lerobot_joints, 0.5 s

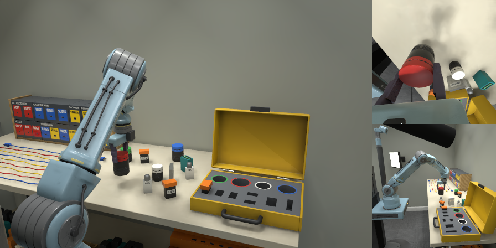R joints 6 42 38 92 -48 67 114, 585 171 120, 0 0 -100, 100 -1 0, 58. Torso joints 490. Base. Camera -336 -465 544, 89 37 -27, 38 -93 -2
{"j1.pos": 6.0, "j2.pos": 42.2, "j3.pos": 38.3, "j4.pos": 91.5, "j5.pos": -48.0, "j6.pos": 66.6, "j7.pos": 114.2, "grip.pos": 81, "t1.pos": 490.4, "forward.pos": 0.0, "left.pos": 0.0, "turn_left.pos": 0.0}

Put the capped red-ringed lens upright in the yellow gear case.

{"j1.pos": 18.5, "j2.pos": 39.5, "j3.pos": 39.5, "j4.pos": 89.6, "j5.pos": -47.4, "j6.pos": 71.7, "j7.pos": 99.0, "grip.pos": 68, "t1.pos": 490.1, "forward.pos": 0.0, "left.pos": 0.0, "turn_left.pos": 0.0}
